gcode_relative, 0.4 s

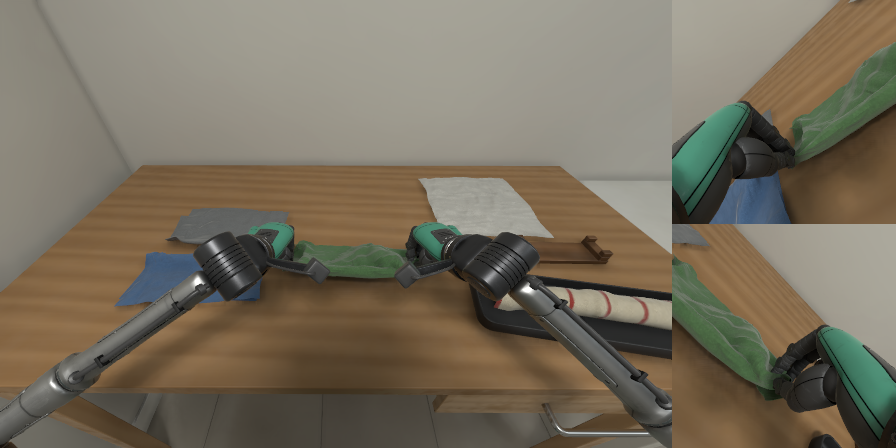R 482 -160 929, 25 -1 -97, 95 17 25, 0, tips 16 43 122, 23 54 125, 4 52 124, -13 49 122, -28 51 109. L 484 97 928, 25 0 -97, -96 13 -25, 0, tips 13 -42 125, 19 -52 126, 4 -48 126, -13 -47 122, -28 -49 109. Base. Head 0 35. Camera 129 0 1336, 76 0 -65, 0 -100 0

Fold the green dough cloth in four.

T1 G91 G1 X-26.2 Y1.0 Z-18.5 A0.1 B-2.7 C0.0 S0.0
T2 G91 G1 X-26.2 Y0.2 Z-17.5 A-0.1 B-2.5 C0.0 S0.1
